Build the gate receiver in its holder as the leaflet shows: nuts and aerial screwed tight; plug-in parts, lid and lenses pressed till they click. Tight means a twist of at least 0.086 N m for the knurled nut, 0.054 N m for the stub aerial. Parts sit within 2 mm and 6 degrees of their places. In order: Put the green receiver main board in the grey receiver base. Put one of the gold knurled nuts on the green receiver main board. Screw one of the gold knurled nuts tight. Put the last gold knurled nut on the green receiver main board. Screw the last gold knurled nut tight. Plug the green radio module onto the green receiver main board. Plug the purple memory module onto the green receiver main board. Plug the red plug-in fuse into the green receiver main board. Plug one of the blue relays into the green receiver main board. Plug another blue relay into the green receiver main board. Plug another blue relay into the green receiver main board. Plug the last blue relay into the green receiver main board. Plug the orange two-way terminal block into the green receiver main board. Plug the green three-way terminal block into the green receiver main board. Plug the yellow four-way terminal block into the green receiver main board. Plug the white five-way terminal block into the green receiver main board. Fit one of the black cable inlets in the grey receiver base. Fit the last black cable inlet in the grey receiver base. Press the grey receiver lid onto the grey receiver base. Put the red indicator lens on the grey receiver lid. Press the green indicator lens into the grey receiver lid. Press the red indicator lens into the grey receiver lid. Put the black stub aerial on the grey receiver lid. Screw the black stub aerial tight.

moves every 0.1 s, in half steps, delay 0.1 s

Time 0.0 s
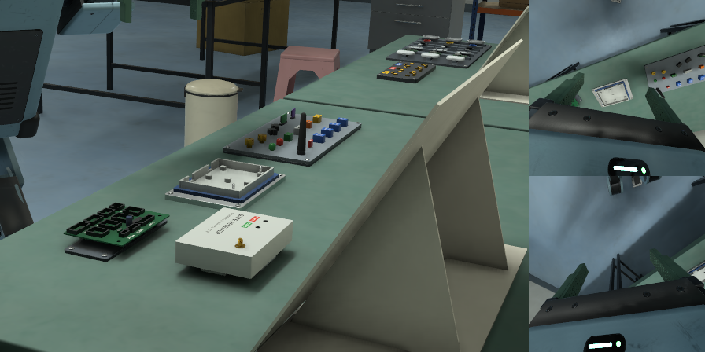C517 R377547562499600500582501558110e312505523 L464545594500600501582499557110e499506660

hold
B502499504
B506496515
B511492529
B517488543
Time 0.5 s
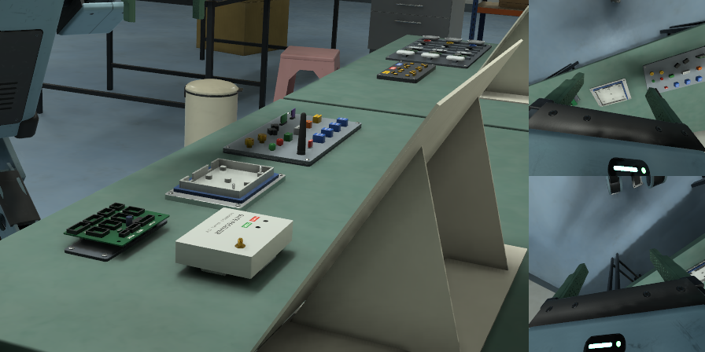C517 R381546560499600500579501561110e318505518 L467545596500600501579499561110e498506663

B522485555
B526483563
B529482569
B530482572
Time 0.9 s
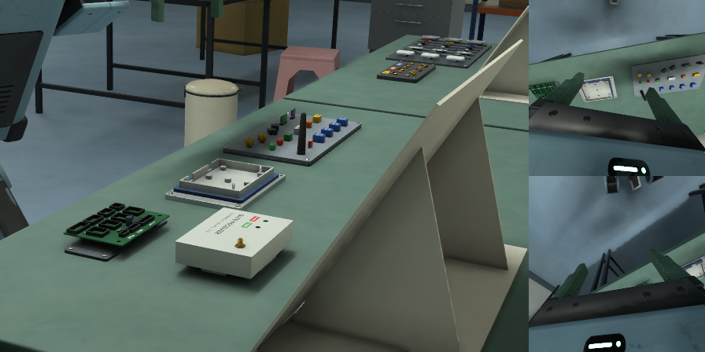C517 R398547553499600500566501575110e345505499 L476545604500600501566499575110e495506676

B529482571
B527483567
B524484560
B520487550
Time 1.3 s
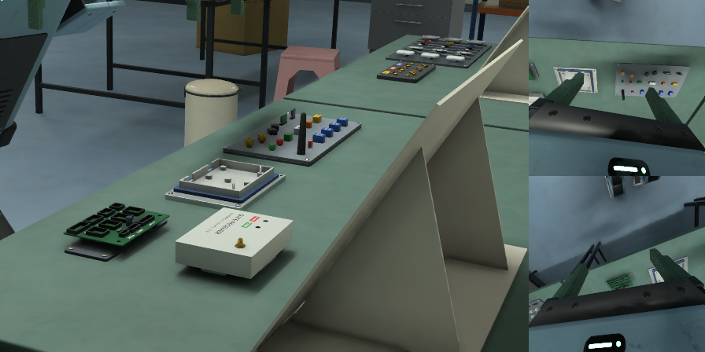C517 R419547548499600500549501587110e378505485 L485545614500600501550499587110e488506689

B516490539
B510493525
B504497511
hold
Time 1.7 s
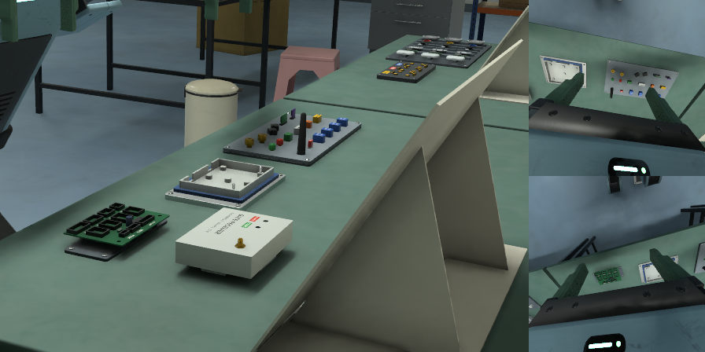C517 R428547548499600500542501591110e392505482 L488545619500600501542499591110e485506693

hold
hold
hold
R507504493 L506508499
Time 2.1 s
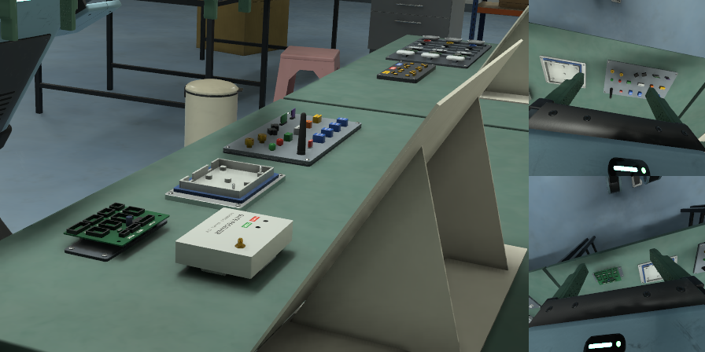C517 R428547548499600500542501591110e392505482 L488545619500600501542499591110e485506693

R512510486500498498460 L512516502500500500460
R523518477500498498460 L523528505498498500460
R532524466500498498460 L531540506498496500460
R543532454500498500460 L543554507500496500460
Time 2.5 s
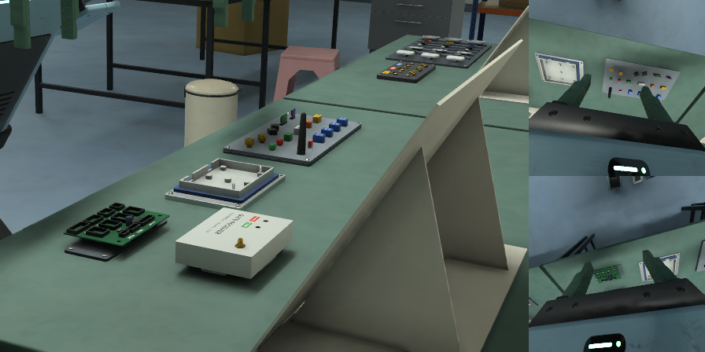C517 R433550543500600500541500591073e391509480 L493551620500600500541500591073e486510695

R550540445500498500460e492532485 L549564508500496498460
R559548436500498500463e494534487 L551570508500496498464
R566552431500498498500e499538488 L547570508500496500500
R569558427500498498500e503538492 L537562507
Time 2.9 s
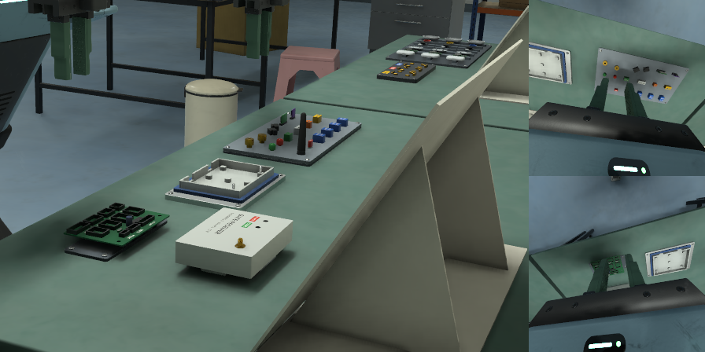C517 R445560530500600500539500592022e390517477 L503566622500600500538500592022e488517696

R569562425 L527552505500498498500
R568562429498498500500 L517538504
R562562434498496498500 L508528501
R552560445 L504516500500500500500
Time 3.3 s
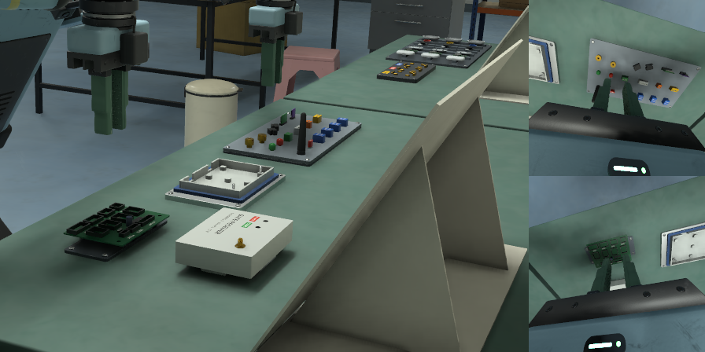C517 R460574514500600500538500593022e393525476 L508575622500600500537500593022e489521697

R541556457 L500508500
R527548472 L498504500
R516542486
R507534495 L500500500
